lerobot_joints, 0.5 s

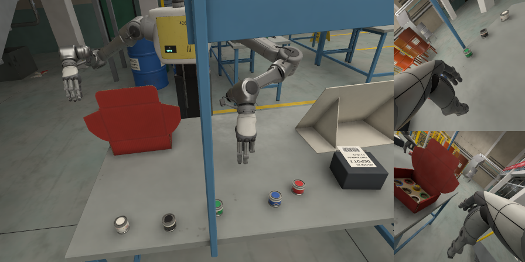R joints -9 62 14 135 69 -60 3, 496 -403 1002, 23 13 -97, 84 48 26, 104, tips 9 -10 133, 25 110 136, 6 112 135, -12 113 132. L joints 35 62 -48 104 34 -62 61, 677 376 873, 1 0 -100, -99 -13 -1, 59, tips 12 -13 134, 26 -89 135, 7 -89 135, -11 -43 71. Torso joints 741. Base. Camera 1356 402 1409, -81 -23 -54, -22 97 -8
{"right_j1.pos": -9.3, "right_j2.pos": 61.8, "right_j3.pos": 14.5, "right_j4.pos": 134.7, "right_j5.pos": 69.4, "right_j6.pos": -59.9, "right_j7.pos": 3.1, "right_grip.pos": 100, "right_thumb_x.pos": 8.7, "right_thumb_y.pos": -10.4, "right_thumb_z.pos": 132.9, "right_index_x.pos": 25.1, "right_index_y.pos": 110.1, "right_index_z.pos": 135.6, "right_middle_x.pos": 6.4, "right_middle_y.pos": 112.3, "right_middle_z.pos": 135.4, "right_ring_x.pos": -11.6, "right_ring_y.pos": 113.2, "right_ring_z.pos": 131.6, "left_j1.pos": 35.1, "left_j2.pos": 61.8, "left_j3.pos": -48.5, "left_j4.pos": 104.1, "left_j5.pos": 34.5, "left_j6.pos": -61.9, "left_j7.pos": 61.1, "left_grip.pos": 57, "left_thumb_x.pos": 12.4, "left_thumb_y.pos": -13.0, "left_thumb_z.pos": 134.2, "left_index_x.pos": 25.6, "left_index_y.pos": -88.5, "left_index_z.pos": 135.3, "left_middle_x.pos": 7.0, "left_middle_y.pos": -88.6, "left_middle_z.pos": 135.5, "left_ring_x.pos": -10.6, "left_ring_y.pos": -43.5, "left_ring_z.pos": 70.9, "t1.pos": 741.0, "forward.pos": 0.0, "left.pos": 0.0, "turn_left.pos": 0.0}

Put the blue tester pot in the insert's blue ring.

{"right_j1.pos": -9.4, "right_j2.pos": 61.8, "right_j3.pos": 14.6, "right_j4.pos": 134.7, "right_j5.pos": 69.5, "right_j6.pos": -59.9, "right_j7.pos": 3.1, "right_grip.pos": 100, "right_thumb_x.pos": 9.1, "right_thumb_y.pos": -10.5, "right_thumb_z.pos": 133.0, "right_index_x.pos": 25.2, "right_index_y.pos": 112.2, "right_index_z.pos": 135.4, "right_middle_x.pos": 6.4, "right_middle_y.pos": 112.5, "right_middle_z.pos": 135.3, "right_ring_x.pos": -11.5, "right_ring_y.pos": 113.0, "right_ring_z.pos": 131.5, "left_j1.pos": 45.8, "left_j2.pos": 53.9, "left_j3.pos": -49.2, "left_j4.pos": 76.4, "left_j5.pos": 41.7, "left_j6.pos": -56.8, "left_j7.pos": 50.8, "left_grip.pos": 57, "left_thumb_x.pos": 12.8, "left_thumb_y.pos": -12.8, "left_thumb_z.pos": 134.2, "left_index_x.pos": 25.6, "left_index_y.pos": -88.8, "left_index_z.pos": 135.6, "left_middle_x.pos": 6.9, "left_middle_y.pos": -87.9, "left_middle_z.pos": 135.5, "left_ring_x.pos": -10.6, "left_ring_y.pos": -43.8, "left_ring_z.pos": 70.2, "t1.pos": 740.9, "forward.pos": 0.0, "left.pos": 0.0, "turn_left.pos": 0.0}
